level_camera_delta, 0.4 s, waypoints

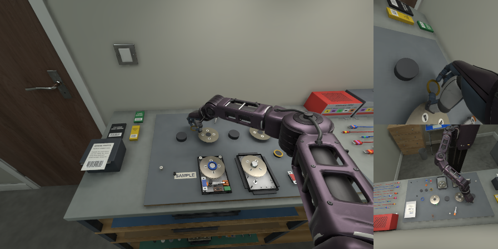R 35 491 505, 0 100 0, -60 0 80, 17, tips 14 18 91, 14 59 92, 5 37 56, -8 34 51, -18 33 46. Base. Camera 1370, 0 68 73, 100 0 0

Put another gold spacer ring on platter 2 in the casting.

R581494433499470500485t500506498i501493497m500500498r500500498l500500498 B500500500
